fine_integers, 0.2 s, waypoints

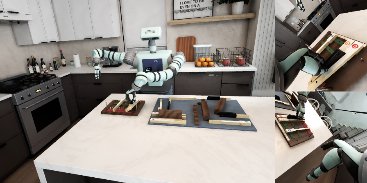R 408 -393 1121, 0 0 -100, 97 25 0, 81, tips 13 -10 103, 20 89 104, 5 90 105. L 574 -67 979, -4 2 -100, 2 100 2, 6, tips 12 -30 105, 20 -49 105, 5 -48 105. Base. Camera 1669 328 1450, -90 -28 -33, -27 96 -8
40799,-39295,112078,-19210,-24855,2,8060,1272,-1028,10326,1992,8891,10438,535,8978,10523,57446,-6709,97890,-249,-31036,-363,610,1245,-2964,10471,1966,-4867,10457,548,-4800,10501,0,0,0

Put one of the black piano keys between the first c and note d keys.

40790,-39226,112114,-19202,-24853,-12,8060,1238,-1038,10269,1999,8901,10440,570,9002,10503,57427,-6651,97432,-245,-31249,-398,0,1310,-4051,10142,1916,-4557,10351,492,-4121,10193,0,6,0
